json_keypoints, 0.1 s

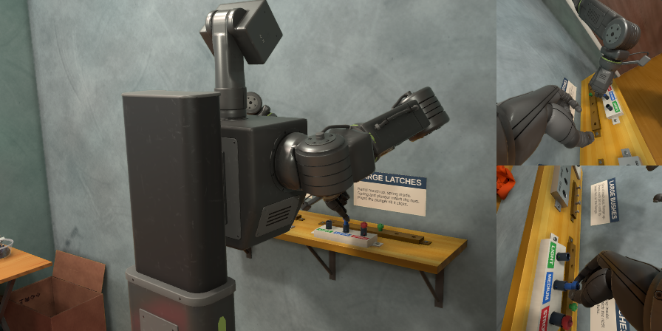R 489 12 63, 47 -37 -81, 66 75 4, 3, tips 12 26 104, 13 52 105, 5 33 84, -8 34 51, -17 33 46. L 476 180 199, 6 -13 -99, -40 91 -14, 25, tips 13 -13 104, 13 -65 106, 5 -36 63, -8 -33 55, -18 -33 50. Camera -734 -759 504, 72 66 -20, 67 -74 -3
{"right": {"points": [433.0, 55.3, 160.0, 481.2, 2.9, 62.8, 496.5, 20.2, 63.8], "thumb": [11.9, 26.4, 104.2], "index": [13.0, 51.6, 105.2], "middle": [4.6, 32.7, 83.6], "ring": [-7.9, 33.8, 50.9], "little": [-17.2, 33.1, 46.1]}, "left": {"points": [468.8, 195.4, 317.7, 466.9, 200.0, 195.7, 484.7, 159.2, 202.2], "thumb": [12.8, -13.1, 104.4], "index": [13.1, -65.2, 105.7], "middle": [5.3, -36.3, 62.8], "ring": [-8.4, -33.4, 55.3], "little": [-18.1, -32.5, 49.8]}}

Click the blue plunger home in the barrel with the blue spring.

{"right": {"points": [433.4, 54.0, 156.1, 482.4, 2.7, 58.8, 495.6, 17.6, 59.6], "thumb": [13.7, 38.8, 100.5], "index": [14.9, 39.5, 101.3], "middle": [4.6, 32.7, 85.5], "ring": [-8.0, 33.9, 51.1], "little": [-17.7, 33.1, 46.6]}, "left": {"points": [469.0, 195.2, 317.6, 467.0, 200.0, 195.6, 484.8, 159.1, 202.0], "thumb": [12.9, -13.2, 104.4], "index": [13.4, -65.5, 105.6], "middle": [5.3, -36.3, 62.7], "ring": [-8.4, -33.4, 55.0], "little": [-17.9, -32.6, 49.9]}}
